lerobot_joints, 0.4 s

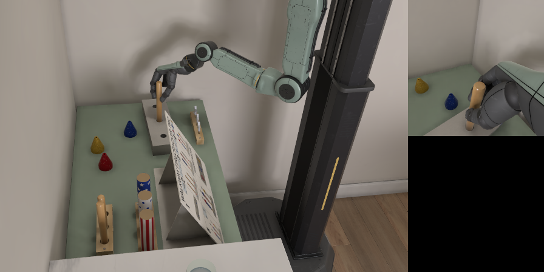R joints 41 -9 109 18 -58 15, 488 -228 168, 35 28 -89, 63 -77 0, 15, tips 21 38 149, 31 71 150, 9 74 149, -14 52 67. Torso joints 778. Base. Camera 645 1286 1195, -17 -76 -63, -98 18 5
{"j1.pos": 41.4, "j2.pos": -9.0, "j3.pos": 108.6, "j4.pos": 17.6, "j5.pos": -58.2, "j6.pos": 14.7, "grip.pos": 13, "thumb_x.pos": 21.0, "thumb_y.pos": 38.0, "thumb_z.pos": 149.0, "index_x.pos": 31.1, "index_y.pos": 71.1, "index_z.pos": 149.8, "middle_x.pos": 8.6, "middle_y.pos": 74.1, "middle_z.pos": 149.5, "ring_x.pos": -14.2, "ring_y.pos": 52.1, "ring_z.pos": 67.4, "t1.pos": 778.0, "forward.pos": 0.0, "left.pos": 0.0, "turn_left.pos": 0.0}

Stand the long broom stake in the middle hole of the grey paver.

{"j1.pos": 41.4, "j2.pos": -9.0, "j3.pos": 108.3, "j4.pos": 17.6, "j5.pos": -58.0, "j6.pos": 14.7, "grip.pos": 18, "thumb_x.pos": 20.8, "thumb_y.pos": 34.4, "thumb_z.pos": 148.8, "index_x.pos": 31.0, "index_y.pos": 74.9, "index_z.pos": 149.7, "middle_x.pos": 8.6, "middle_y.pos": 78.0, "middle_z.pos": 149.5, "ring_x.pos": -14.2, "ring_y.pos": 52.2, "ring_z.pos": 67.5, "t1.pos": 778.0, "forward.pos": 0.0, "left.pos": 0.0, "turn_left.pos": 0.0}
